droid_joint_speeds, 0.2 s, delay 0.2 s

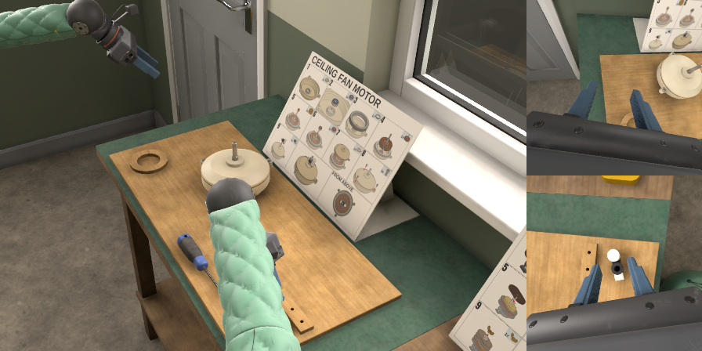R joints 109 55 -103 126 -96 105 140, 641 -292 86, 13 -40 -91, -95 -30 0, 40. L joints 118 80 -99 120 -95 63 26, 720 435 229, 66 -21 -72, -30 -95 1, 52. Torso joints 456. Base. Camera 259 -941 936, 40 70 -60, 87 -50 0

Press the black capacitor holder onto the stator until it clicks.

[-0.17, -0.01, -0.06, 0.01, -0.17, -0.09, 0.09, 0.63, 0.00, 0.00, 0.00, 0.00, 0.00, 0.00, 0.00, 0.53, 0.000, 0.000, 0.000, 0.00]
